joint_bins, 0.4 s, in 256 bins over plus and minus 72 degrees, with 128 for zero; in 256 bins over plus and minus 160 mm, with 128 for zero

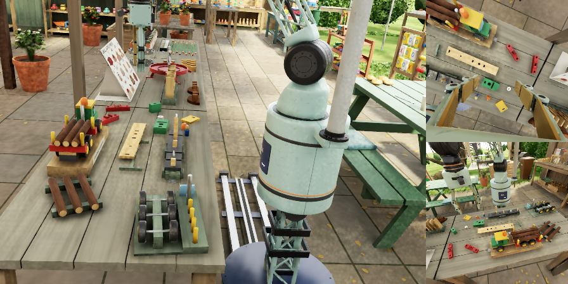R joints 30 30 110 0 40 -43, 638 -355 291, 1 -1 -100, 23 -97 1, 110. Torso joints 167. Base. Camera 448 1296 667, -8 -91 -40, -100 6 7

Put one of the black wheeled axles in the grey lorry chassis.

125 128 136 128 121 112 158 128 128 128 128
